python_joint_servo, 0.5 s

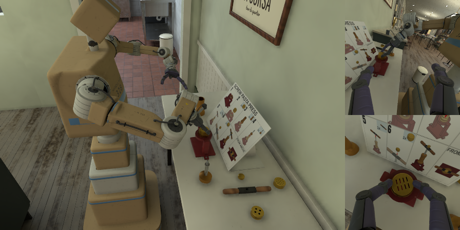R joints 68 20 -76 93 -66 -45 -149, 503 -82 132, 53 22 -82, 38 -92 0, 43, tips 0 -30 146, 0 30 146. L joints 47 57 -51 91 -50 49 146, 386 180 256, -2 -98 -18, -94 -4 33, 126, tips 0 75 146, 0 -74 147. Torso joints 500. Base. Camera 213 -930 886, 12 79 -60, 99 -14 0
right.servo_j([1.192, 0.343, -1.321, 1.622, -1.144, -0.781, -2.594])
right.gripper.move(0.043)
right.move_thumb(0.000, -0.030, 0.146)
right.move_index(0.000, 0.030, 0.146)
left.servo_j([0.823, 0.991, -0.898, 1.582, -0.880, 0.858, 2.548])
left.gripper.move(0.126)
left.move_thumb(0.000, 0.075, 0.146)
left.move_index(0.000, -0.074, 0.147)
torso.move(0.500)
base.move(0.000, 0.000, 0.000)

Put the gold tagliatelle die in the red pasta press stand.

right.servo_j([1.176, 0.345, -1.337, 1.610, -1.100, -0.788, -2.626])
right.gripper.move(0.028)
right.move_thumb(0.000, -0.017, 0.142)
right.move_index(0.000, 0.011, 0.140)
